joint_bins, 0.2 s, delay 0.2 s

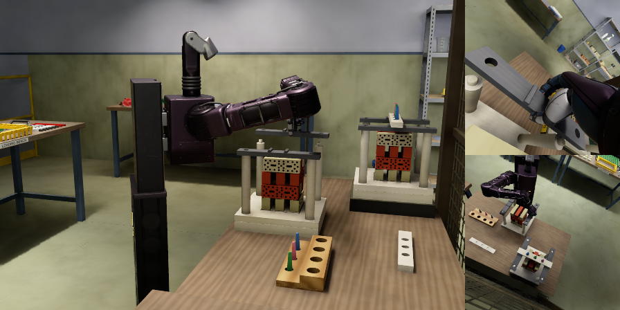R joints 107 35 -88 117 91 -61 28, 428 24 300, 0 -1 -100, 52 85 0, 34, tips 13 15 104, 20 62 105, 5 62 105, -9 35 47, -18 35 42. Torso joints 643. Base. Camera -205 -1604 586, 24 95 -21, 97 -24 0

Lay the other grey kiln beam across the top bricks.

128 128 128 128 128 128 128 62 128 128 128 128 128 128 128 128 128 128 128 128 128 128 128 128 128 128 128
